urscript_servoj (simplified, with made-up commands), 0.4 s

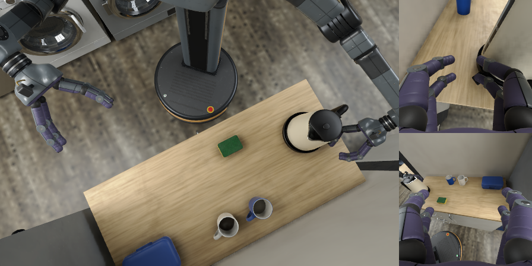R joints 15 37 2 120 -98 81 -113, 568 -108 1342, 40 75 -52, 84 -53 -13, 151, tips 22 -87 176, 22 87 176, -22 87 176, -22 -87 176. L joints -21 46 47 55 101 -89 -12, 338 743 943, 64 -51 -58, -62 -78 0, 45, tips 23 32 176, 22 -32 175, -22 -31 176, -22 31 175. Torso joints 856. Camera 586 230 2023, -12 -5 -99, -31 95 -1
right: servoj([0.2585, 0.6454, 0.0422, 2.0878, -1.7052, 1.4050, -1.9765])
right: rq_move(0)
right: set_thumb([0.022, -0.087, 0.176])
right: set_index([0.022, 0.087, 0.176])
right: set_middle([-0.022, 0.087, 0.176])
right: set_ring([-0.022, -0.087, 0.176])
left: servoj([-0.3686, 0.8004, 0.8282, 0.9552, 1.7577, -1.5603, -0.2014])
left: rq_move(180)
left: set_thumb([0.023, 0.032, 0.176])
left: set_index([0.022, -0.032, 0.175])
left: set_middle([-0.022, -0.031, 0.176])
left: set_ring([-0.022, 0.031, 0.175])
set_torso([0.856])

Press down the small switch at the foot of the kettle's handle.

right: servoj([0.2596, 0.6454, 0.0417, 2.0877, -1.7051, 1.4055, -1.9759])
left: servoj([-0.3902, 0.7931, 0.8454, 0.9909, 1.7588, -1.5586, -0.1828])
left: set_index([0.022, -0.033, 0.176])
left: set_ring([-0.022, 0.032, 0.176])
